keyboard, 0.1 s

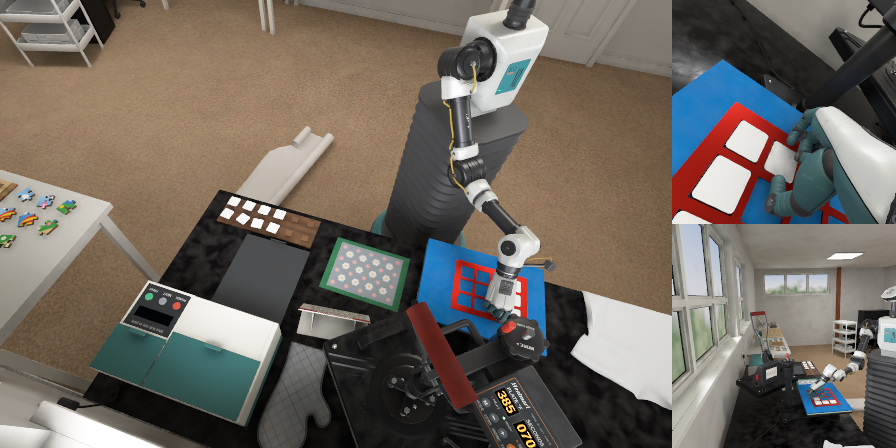R 544 1019 388, 8 100 -4, -29 -2 -96, 25, tips 17 19 107, 16 75 108, 6 43 74, -10 40 65, -21 39 59. Base. Camera 1124, 4 83 56, 100 -4 0

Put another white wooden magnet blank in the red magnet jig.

> a9 r7 w4 e1 z2 thumb 1 -1 0
